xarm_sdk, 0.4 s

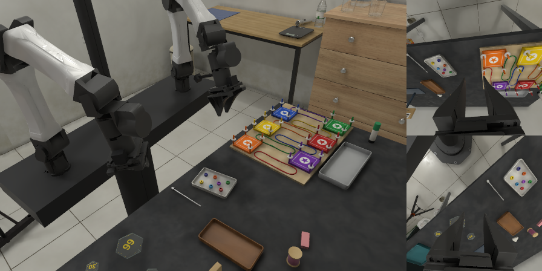R 317 -193 161, 15 9 -98, 78 60 17, 39. L 356 160 156, 39 -14 -91, 17 98 -8, 36. Camera 825 -553 694, -49 63 -60, 81 59 -5
right.set_servo_cartesian([317.4, -192.7, 161.2, 170.1, 1.1, 127.4])
right.set_gripper_position(442)
left.set_servo_cartesian([356.2, 160.0, 156.1, -175.2, 24.2, 172.3])
left.set_gripper_position(403)

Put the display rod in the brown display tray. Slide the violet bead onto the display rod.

right.set_servo_cartesian([330.8, -167.3, 130.5, 174.9, 9.8, 153.4])
right.set_gripper_position(304)
left.set_servo_cartesian([406.3, 74.3, 128.8, -180.1, 23.1, 152.3])
left.set_gripper_position(267)
